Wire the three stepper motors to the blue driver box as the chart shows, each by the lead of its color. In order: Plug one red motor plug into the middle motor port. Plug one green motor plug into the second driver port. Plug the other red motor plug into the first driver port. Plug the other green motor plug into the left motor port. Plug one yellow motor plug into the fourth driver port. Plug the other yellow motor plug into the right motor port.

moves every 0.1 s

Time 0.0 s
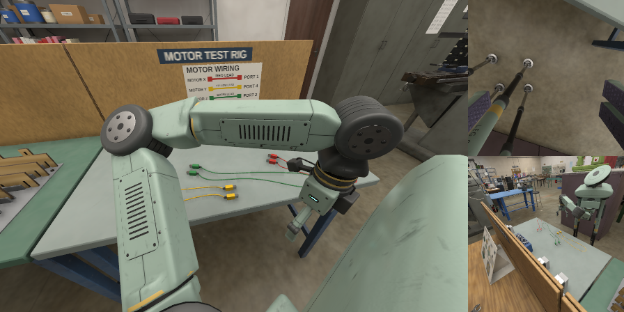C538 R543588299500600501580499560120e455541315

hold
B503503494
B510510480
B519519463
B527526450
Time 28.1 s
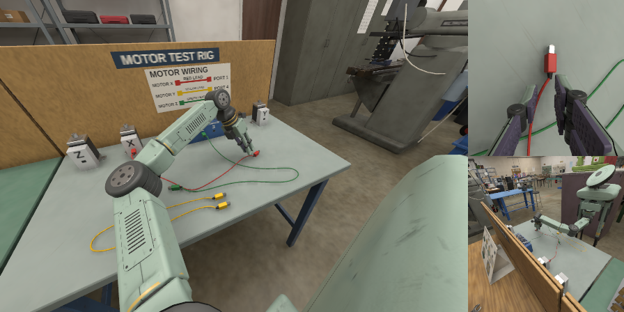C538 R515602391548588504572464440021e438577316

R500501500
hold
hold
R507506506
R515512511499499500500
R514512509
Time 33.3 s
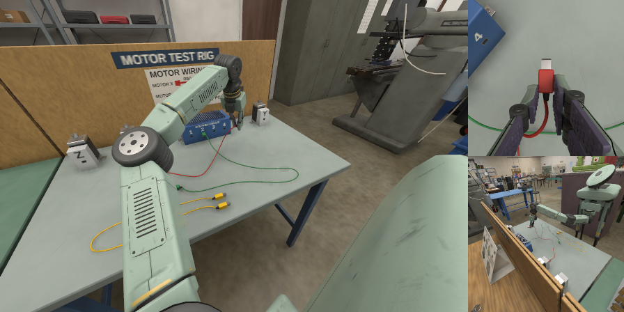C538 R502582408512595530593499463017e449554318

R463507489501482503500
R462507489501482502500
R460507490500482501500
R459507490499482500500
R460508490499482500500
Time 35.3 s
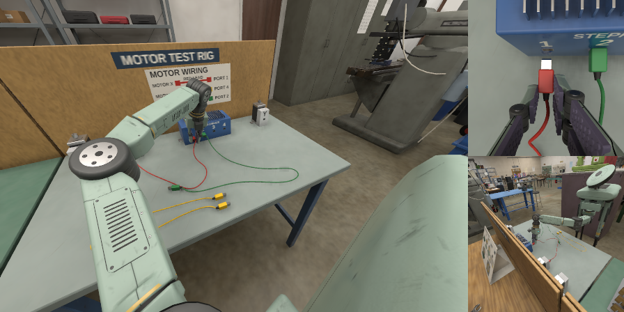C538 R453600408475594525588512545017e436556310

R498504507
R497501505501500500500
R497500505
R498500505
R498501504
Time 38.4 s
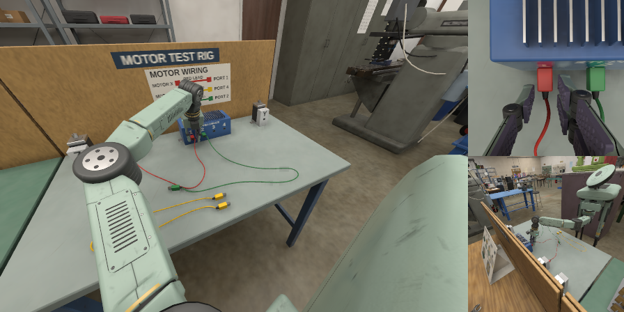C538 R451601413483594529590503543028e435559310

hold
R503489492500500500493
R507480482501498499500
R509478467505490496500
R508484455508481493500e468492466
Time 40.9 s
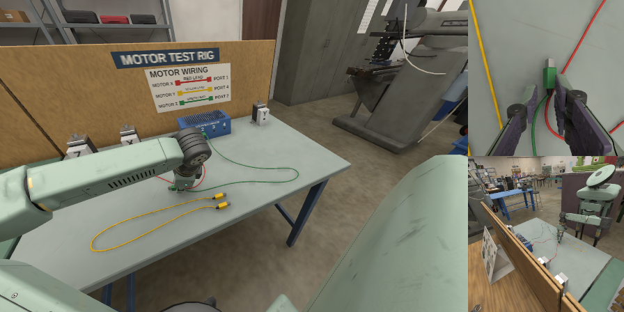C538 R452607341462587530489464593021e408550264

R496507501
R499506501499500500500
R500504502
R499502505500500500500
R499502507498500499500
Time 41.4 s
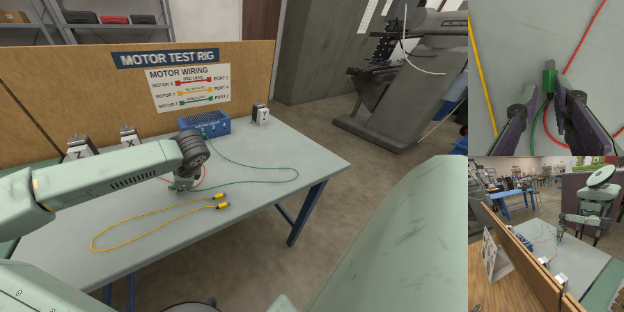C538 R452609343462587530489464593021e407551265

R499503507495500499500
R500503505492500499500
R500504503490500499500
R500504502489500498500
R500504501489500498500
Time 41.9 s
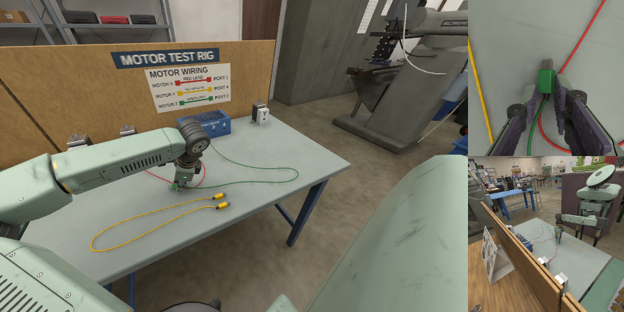C538 R451610346464592515489479597021e410551272

R499502501492500499500
R500500500495500499500
R500500500
R500501500499500500500
hold
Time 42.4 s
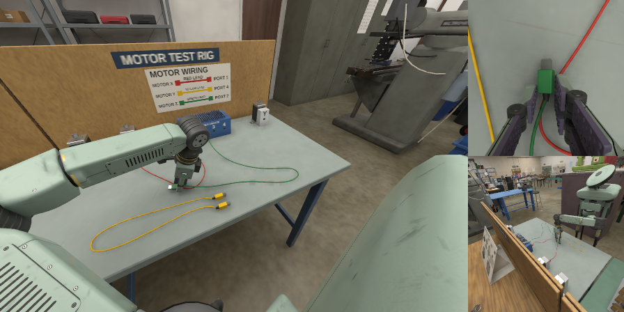C538 R451610346464593509489486598021e411551275

R500500500500500500479
hold
hold
hold
hold
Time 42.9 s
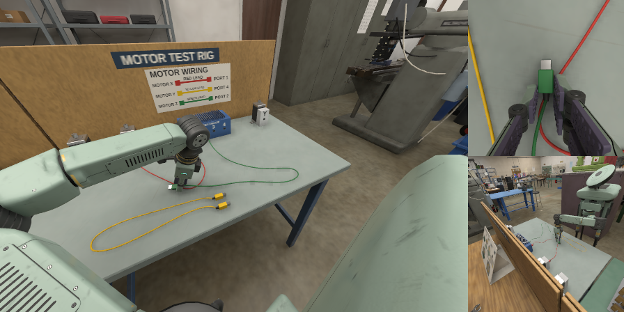C538 R451610346464593509489486598018e411551275

hold
hold
hold
R500499500
R500494500
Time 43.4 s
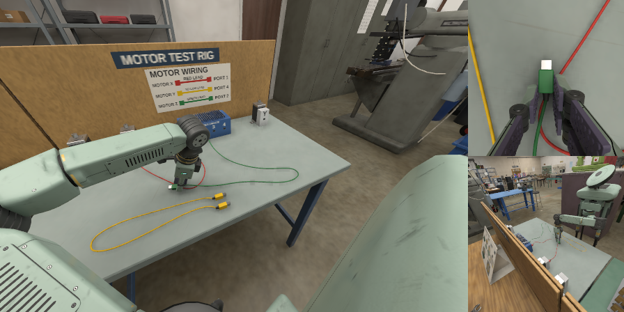C538 R451609346465593509489486598017e411551275

R500487500
R500474500
R500465501
R500476500
R500492500
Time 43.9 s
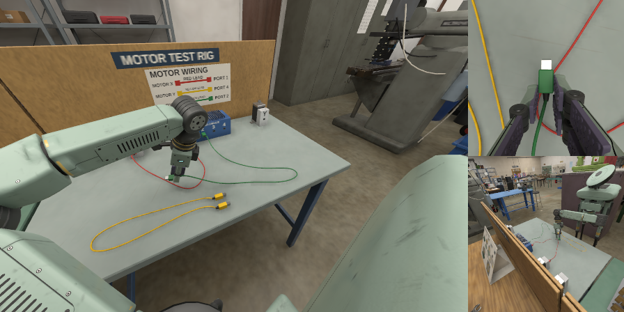C538 R451597346465593509489486598017e413545273

hold
hold
R491496501501504499500
R480492503503508497500
R469489503505512495500
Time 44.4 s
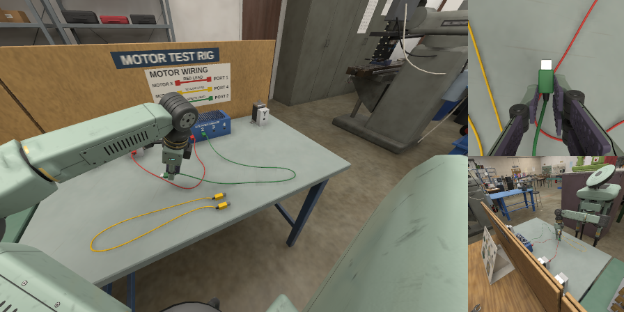C538 R446595347468594514496484599017e411546269

R462489503506515496500
R456490503505517498500
R452492503504518500500e486524467
R451495502502517503500
R450497501501517505500
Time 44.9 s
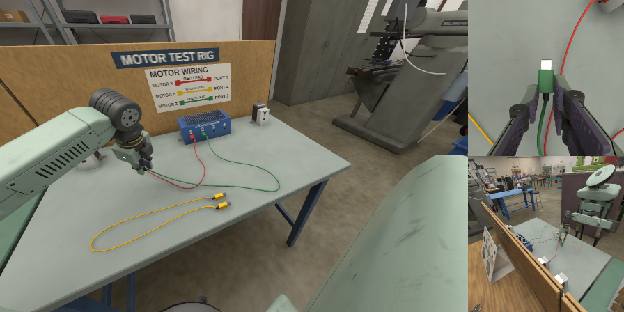C538 R421591348476593529527477594017e403557251

R450498500499517507500
R449499499497517508500
R451500499495515508500
R451499499495515509500
R453499499494515509500
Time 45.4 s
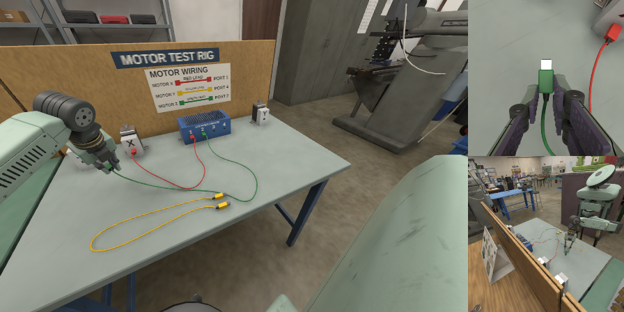C538 R393590347473591530557490582017e401561243

R452499499493515508500
R452500501493515507500
R451501503493516507500
R453505507493516505500
R453509511494516504500
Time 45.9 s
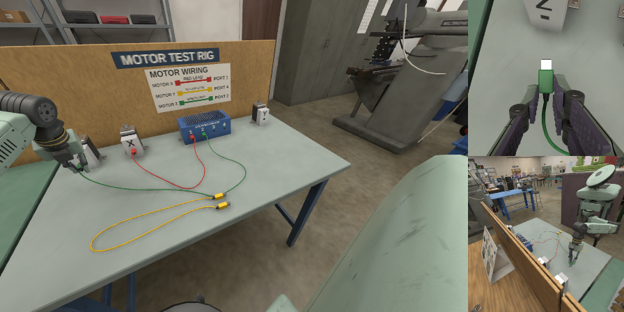C538 R367591349472592526578507562017e401561248

R462514516495515503500
R474515518497513502500
R485513517498510501500
R492511513499507500500
R497506508
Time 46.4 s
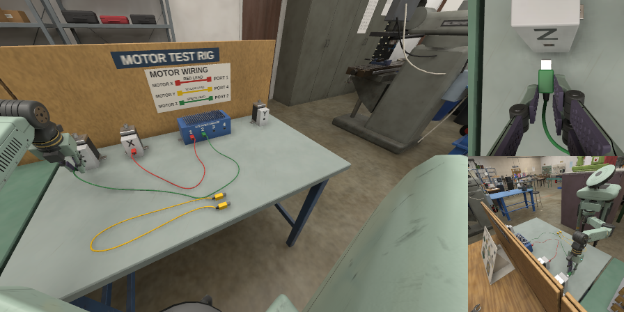C538 R356598357476593526588510546017e402564259

hold
hold
R501500500
R501501501
R499504504
R497506508500501501500
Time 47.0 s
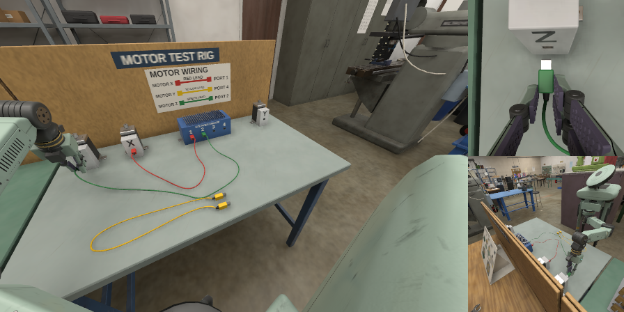C538 R355599358475593526588511546017e402565260

R497506509
R497503507
R497501505
R498500505
R498501505
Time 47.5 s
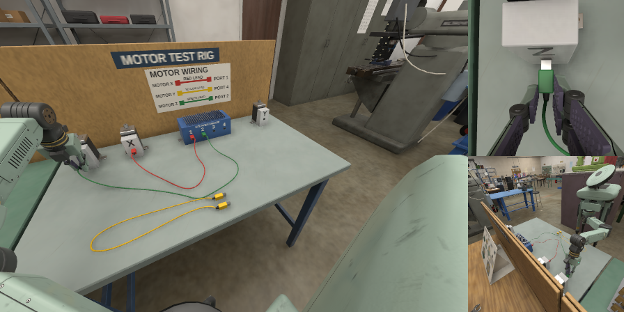C538 R354601362475593527589511545017e403566265

R498500504
R499500503
hold
hold
R499501502503501496500
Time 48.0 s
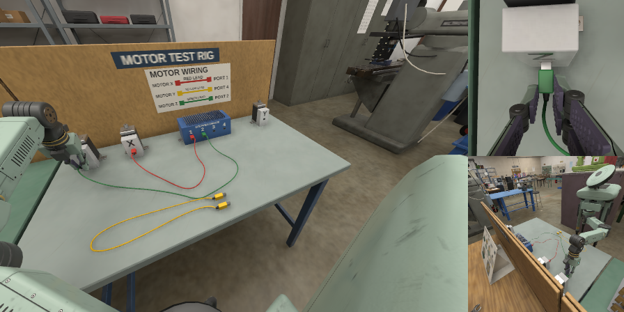C538 R353601362475593526589511545017e404565266

R499502503505502493500
R498502505503501495500
R498503506501500498500
R498502507
R497502508
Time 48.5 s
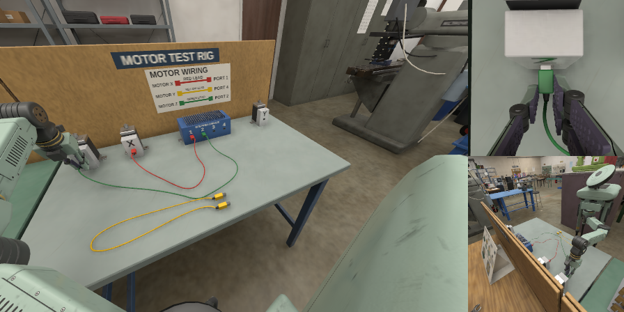C538 R352601364482594530590503544017e404567268

R496502509
R497502509
hold
hold
R498501506
R498500505
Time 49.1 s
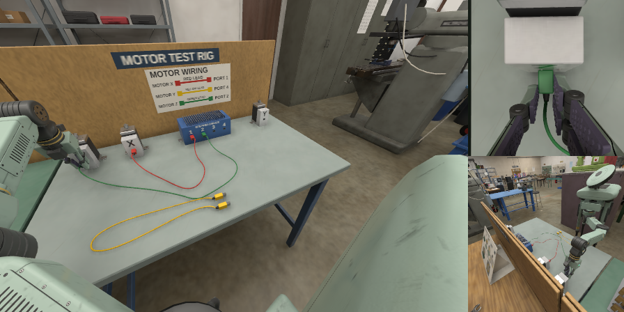C538 R352601365483594529590503544017e405567271

R500500502
R502500499
hold
R502499499
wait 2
R502499499500501499511
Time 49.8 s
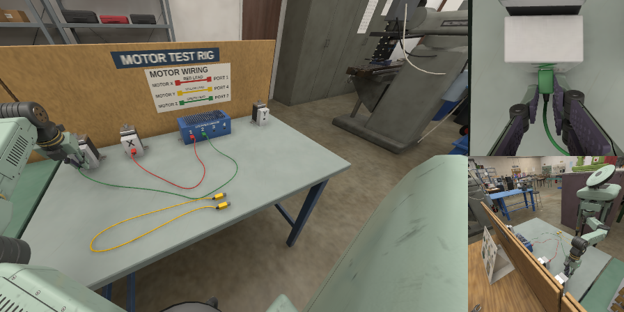C538 R352601364481593531590503544017e404567268

hold
hold
hold
hold
hold
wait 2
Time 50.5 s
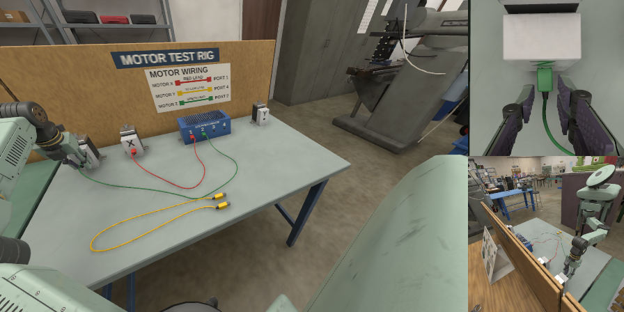C538 R353601364483594531590503543028e404567268

R503490494
R507478486
R510466479
R512461476
R513459476
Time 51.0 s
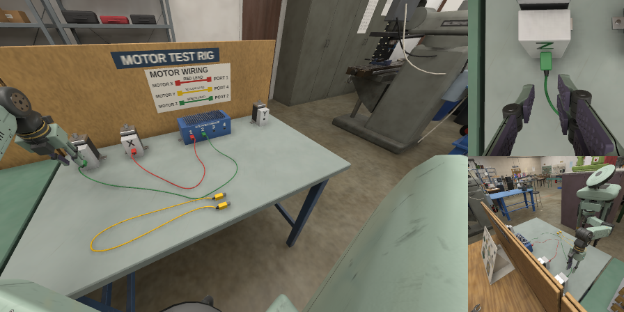C538 R357588356482593531590503544028e403561259

R513459475
R511463477e502485485
R509469481
R506478488
R504485492
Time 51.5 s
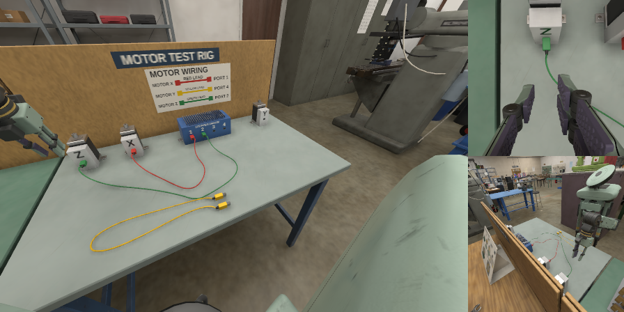C538 R362570345482593531590503544028e404553251

R502493496
R501498499
R500500500
hold
hold
B500497500
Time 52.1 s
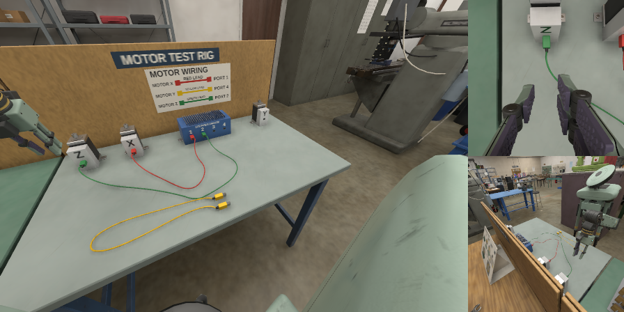C538 R363568344483594531590503543028e405552251

B500493500
B499488500
B499482500
B499477500
B500474500
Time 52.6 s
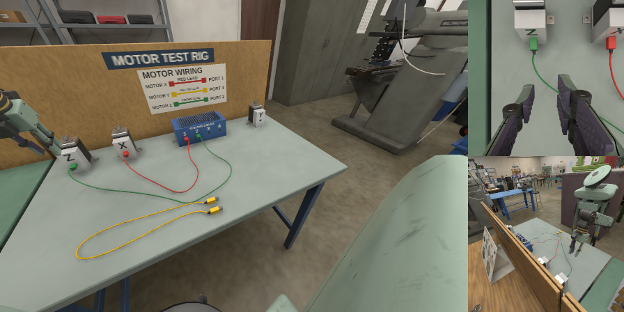C538 R363568344483594531590502543028e403552250

B499470500
B499467501
B499464501
B499461500
B499459500
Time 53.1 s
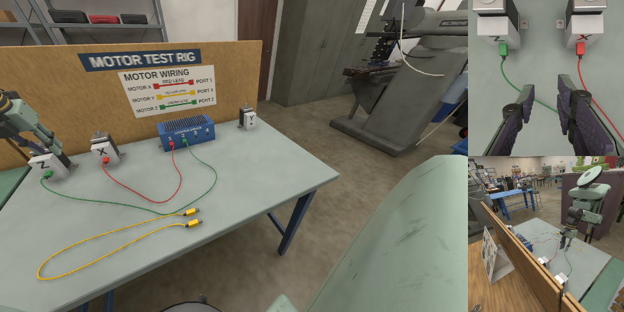C538 R363568344483594531590502543028e403552249

B499458500
B499458500
B499457500
B499458500
B499459500
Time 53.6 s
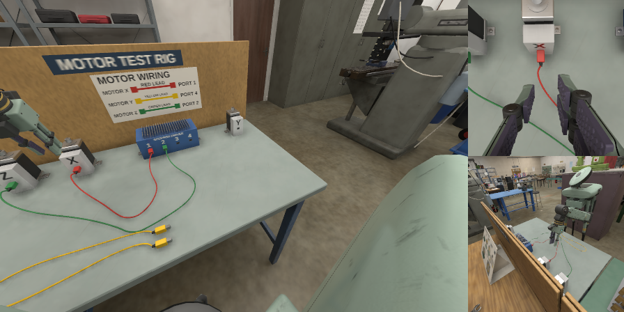C538 R363568344483594531590503543028e403552249

B499461501
B499464501
B499466500
B499469500
B499473500
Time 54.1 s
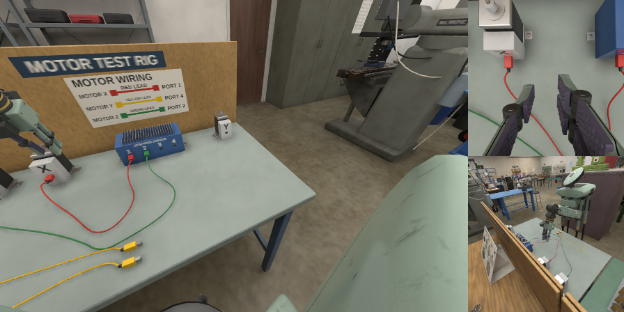C538 R363568344482594531590503543028e403551250

B499477500
B499482500
B500487500
B500492500
hold
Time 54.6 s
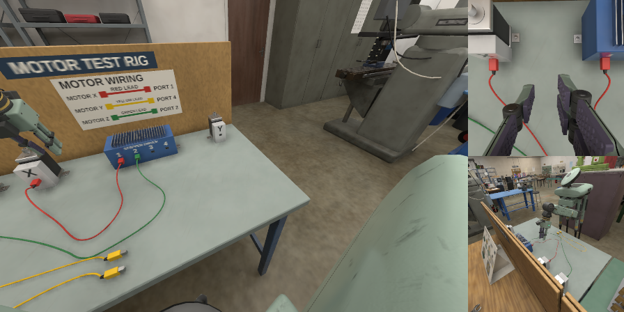C538 R363568344482594531590503544028e404551251

hold
hold
hold
hold
R508505491497506501493
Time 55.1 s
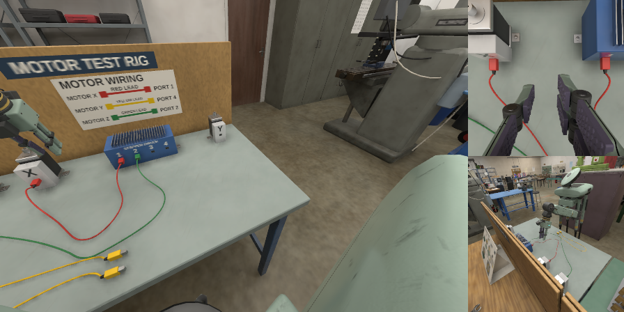C538 R363568344483594530590503543028e405552251

R516510482493513502500
R522515473491520504500
R528518468490525506500
R530520466490526506500
R531521465491526506500
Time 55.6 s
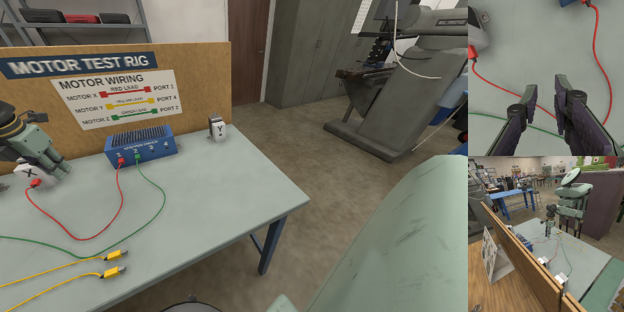C538 R377577328483596521599517501021e403555236

R530520466492527505500e503505462
R530520465491528503500e506500463
R531520465491528500500e506502468
R530520467491526496500e508498472
R529520467490526491500e507498478
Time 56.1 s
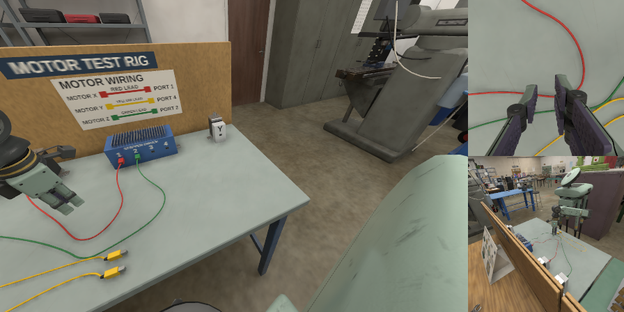C538 R394588309490599514586515451021e406556217

R527518469489525488500e507495484
R526517472490524484500e504498491
R523516476491521482500e502498496
R521516477491520479500e499502500
R519515479492517479500e499499503
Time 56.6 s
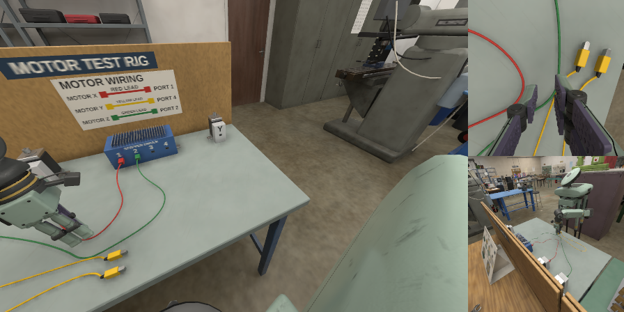C538 R407597295524597495558481420021e408556212

R516514483493515480500e499498505
R513511486494512483500e499497506
R509509491496508487500e498500506
R505506494498505491500e497505504
R502503497499503495500e498504503
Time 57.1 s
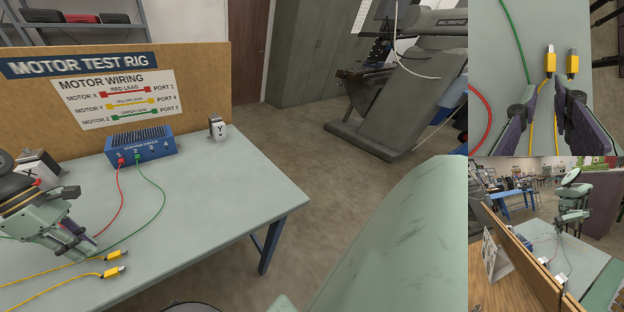C538 R412602290545588482536464414021e407556214

hold
hold
hold
R510507502
R519513503499499501500
R517512503
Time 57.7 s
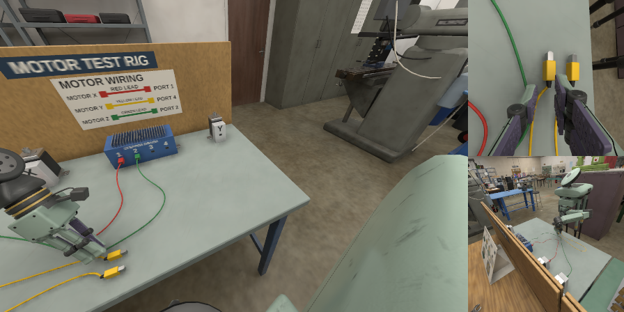C538 R416605290545587481536463415021e407556214

R510508502
R504508501501500500500
R501507499502500500500
R501504497
R502502495500500500500
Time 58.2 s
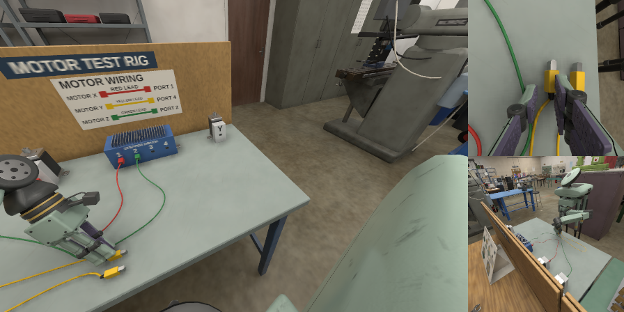C538 R419608290545588482537464414021e407558212

R503502494502500501500
R503503493505500502500
R502504495507500503500
R501504497509500504500
R500504499510500504500
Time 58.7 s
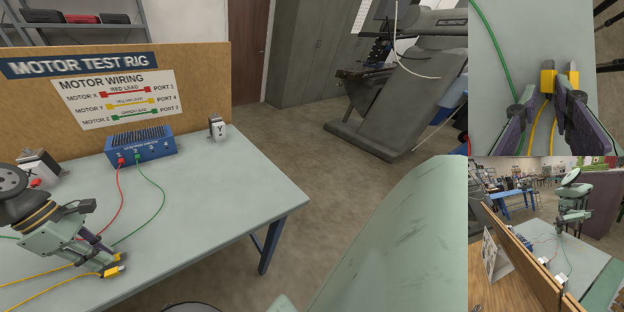C538 R420608287541591490538473411022e410560205

R500504500509500504500
R501503499507500503500
R501501499505499503500
hold
R500501500501500500500
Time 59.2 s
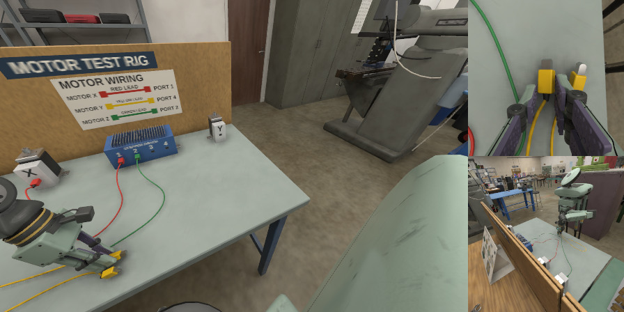C538 R420609287536593501539486409021e412562198

hold
R500501500500500500479
hold
hold
hold
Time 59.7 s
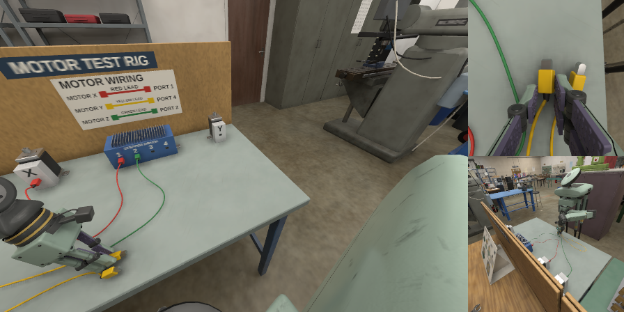C538 R420609287536593501539486409020e412562198

hold
hold
hold
hold
R500499501
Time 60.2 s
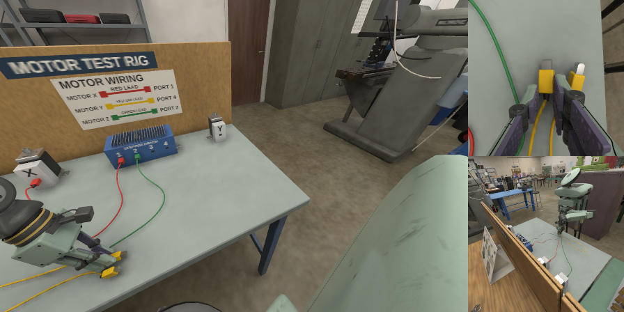C538 R420609287536593501539485409018e412562198

R500493501
R500481500
R500467500e504481502
R500469500
R500484500
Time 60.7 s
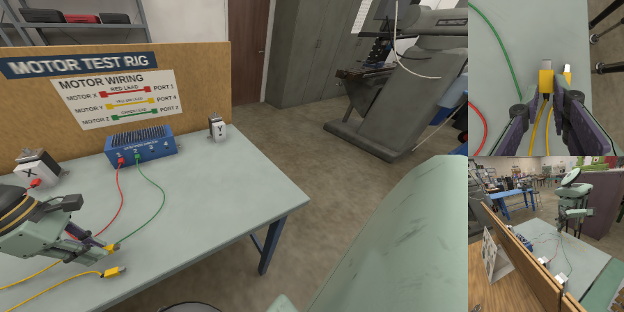C538 R420598287536593501539486409017e414556199

R500496500500500499500
hold
hold
R500497508501496506500
R501494516502492513500
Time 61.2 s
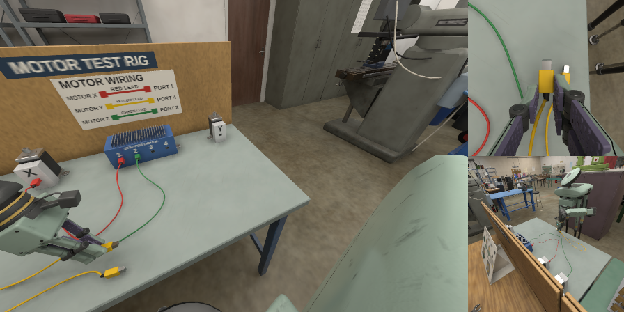C538 R420597288533594502542487410017e414555199

R503490524503487518500
R504489531505484520500e500484512
R505490536507481520500e491498519
R506492540509479518500e488500525
R507493544511479514500e485504532
